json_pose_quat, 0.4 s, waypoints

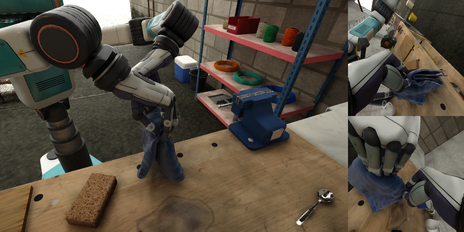R 732 -88 320, 17 -6 -98, 62 78 6, 1, tips 14 46 117, 17 61 122, 2 61 124, -12 54 119, -28 56 107. L 651 -31 320, 30 -25 -92, 50 86 -8, 3, tips 12 -33 122, 22 -51 120, 3 -51 125, -12 -47 119, -28 -50 106. Camera 915 -317 566, -44 69 -58, 84 55 2
{"right": {"position": [0.732, -0.088, 0.320], "rotation": [0.089, 0.330, 0.940, -0.001], "gripper": 0.001, "thumb": [0.014, 0.046, 0.117], "index": [0.017, 0.061, 0.122], "middle": [0.002, 0.061, 0.124], "ring": [-0.012, 0.054, 0.119], "little": [-0.028, 0.056, 0.107]}, "left": {"position": [0.651, -0.031, 0.320], "rotation": [0.180, 0.248, 0.948, -0.087], "gripper": 0.003, "thumb": [0.012, -0.033, 0.122], "index": [0.022, -0.051, 0.120], "middle": [0.003, -0.051, 0.125], "ring": [-0.012, -0.047, 0.119], "little": [-0.028, -0.050, 0.106]}}

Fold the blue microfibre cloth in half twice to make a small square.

{"right": {"position": [0.765, -0.050, 0.280], "rotation": [0.095, 0.329, 0.939, 0.013], "gripper": 0.000, "thumb": [0.020, 0.072, 0.101], "index": [0.020, 0.038, 0.114], "middle": [0.004, 0.047, 0.117], "ring": [-0.013, 0.054, 0.119], "little": [-0.028, 0.055, 0.108]}, "left": {"position": [0.683, 0.007, 0.279], "rotation": [0.196, 0.250, 0.945, -0.083], "gripper": 0.000, "thumb": [0.021, -0.075, 0.098], "index": [0.019, -0.030, 0.109], "middle": [0.006, -0.037, 0.117]}}
